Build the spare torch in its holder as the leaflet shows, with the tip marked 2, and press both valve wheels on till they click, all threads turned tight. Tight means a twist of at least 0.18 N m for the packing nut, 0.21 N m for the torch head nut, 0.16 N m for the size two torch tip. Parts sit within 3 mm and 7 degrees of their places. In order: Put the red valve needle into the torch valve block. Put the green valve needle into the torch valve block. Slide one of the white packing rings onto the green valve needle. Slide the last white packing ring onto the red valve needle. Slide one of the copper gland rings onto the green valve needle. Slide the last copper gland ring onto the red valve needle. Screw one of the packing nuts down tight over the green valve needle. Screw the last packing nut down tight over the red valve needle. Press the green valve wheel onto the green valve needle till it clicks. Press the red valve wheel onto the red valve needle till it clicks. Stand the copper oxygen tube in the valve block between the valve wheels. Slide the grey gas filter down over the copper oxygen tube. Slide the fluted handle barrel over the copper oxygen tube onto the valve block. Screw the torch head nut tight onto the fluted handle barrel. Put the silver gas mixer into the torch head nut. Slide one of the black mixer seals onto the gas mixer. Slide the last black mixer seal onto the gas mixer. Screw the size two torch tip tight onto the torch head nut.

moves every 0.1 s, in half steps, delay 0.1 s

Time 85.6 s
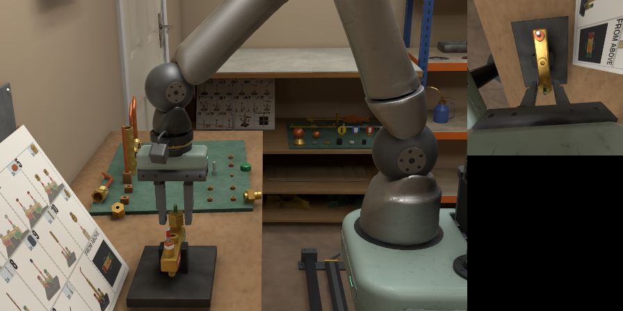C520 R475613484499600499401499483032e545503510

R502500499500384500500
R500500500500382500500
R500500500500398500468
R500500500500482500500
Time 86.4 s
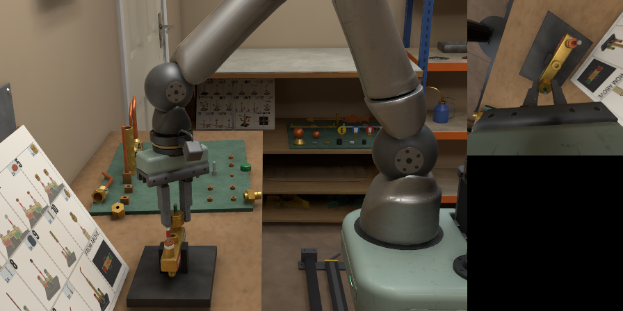C520 R475613484500600499405499468025e545503511

R500500500500618500500
R500500500500618500500
R500500500500618500500
R500500500500618500500
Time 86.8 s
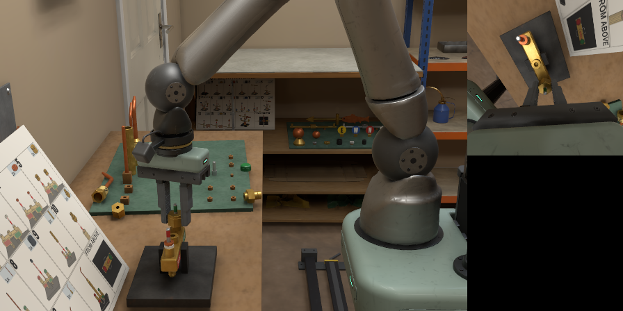C520 R475613484499600500416499554025e546502508

R500500500500618500500
R500500500500616500500
R500500500500616500500
R500500500500618500500
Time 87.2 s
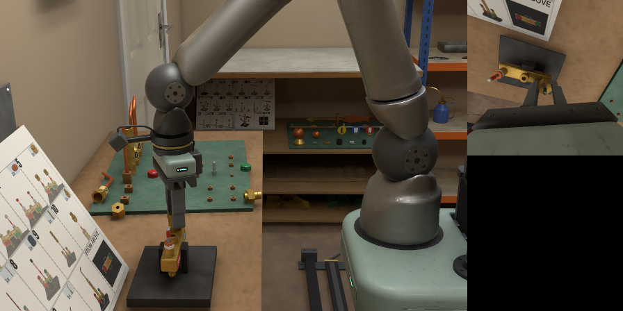C520 R475613484500600501490499599025e547502505

R500500500500618500500
R500500500500618500500
R500500500500618500500
R500500500500618500500
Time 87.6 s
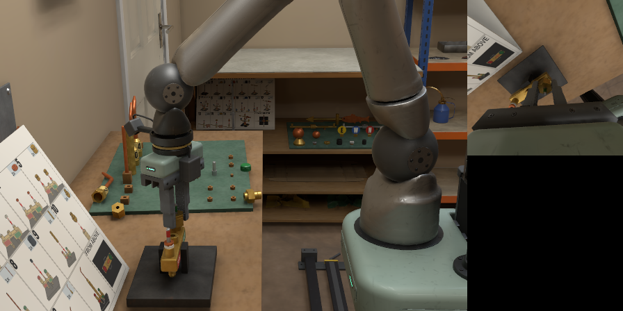C520 R475613484500600501572499570025e547502502

R500500500500616500500
R500500500500616500500
R500500500500618500500
R500500500500618500500
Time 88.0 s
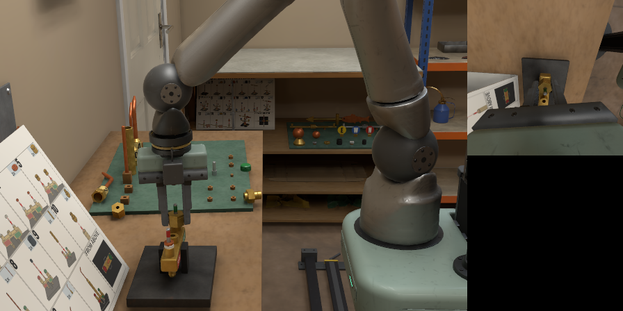C520 R475613484501600500597499476025e547503500

R500500500500618500500
R500500500500618500500
R500500500500608500500
R500500500500566500500
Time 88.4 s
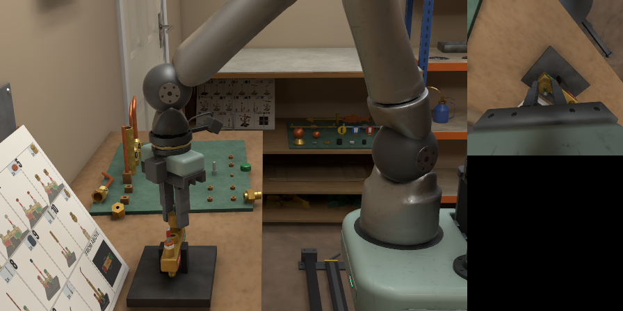C520 R475613484501600500554499416025e548503497

R500500500500524500500
hold
hold
R500500500500450500510
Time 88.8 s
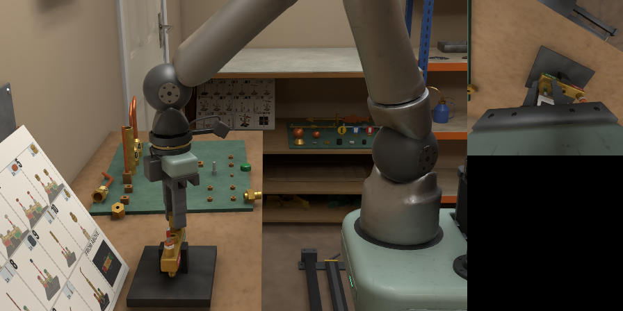C520 R475613484501600500550499413025e548503497

R500500500500400500507
R500500500500384500500
R500500500500382500500
R500500500500382500500
